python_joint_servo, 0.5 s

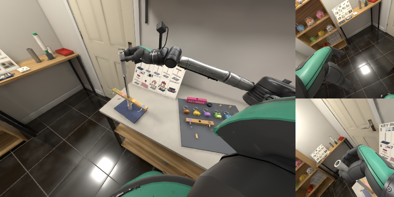R joints 52 68 -48 117 -120 23 -80, 550 -129 1186, 28 92 -27, 96 -29 0, 19, tips 15 28 124, 23 62 125, 7 61 125, -10 43 56, -22 42 51. L joints 81 133 -40 126 108 -82 41, 253 463 1276, 11 -17 -98, -82 -57 1, 96, tips 15 12 123, 21 -106 124, 4 -106 125, -13 -107 122, -28 -104 102. Torso joints 321. Base. Head -25 43. Camera 98 -35 1379, 63 -31 -71, -42 -91 2
right.servo_j([0.914, 1.178, -0.831, 2.043, -2.101, 0.409, -1.400])
right.gripper.move(0.019)
right.move_thumb(0.015, 0.028, 0.124)
right.move_index(0.023, 0.062, 0.125)
right.move_middle(0.007, 0.061, 0.125)
right.move_ring(-0.010, 0.043, 0.056)
right.move_little(-0.022, 0.042, 0.051)
left.servo_j([1.419, 2.313, -0.697, 2.196, 1.892, -1.424, 0.721])
left.gripper.move(0.096)
left.move_thumb(0.015, 0.012, 0.123)
left.move_index(0.021, -0.106, 0.124)
left.move_middle(0.004, -0.106, 0.125)
left.move_ring(-0.013, -0.107, 0.122)
left.move_little(-0.028, -0.104, 0.102)
torso.move(0.321)
base.move(0.000, 0.000, 0.000)
head.move(-0.435, 0.748)

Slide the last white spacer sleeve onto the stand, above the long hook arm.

right.servo_j([0.882, 1.179, -0.834, 2.041, -2.131, 0.382, -1.391])
right.gripper.move(0.004)
right.move_thumb(0.016, 0.044, 0.120)
right.move_index(0.023, 0.054, 0.123)
right.move_middle(0.006, 0.053, 0.122)
right.move_little(-0.021, 0.042, 0.051)
head.move(-0.436, 0.745)
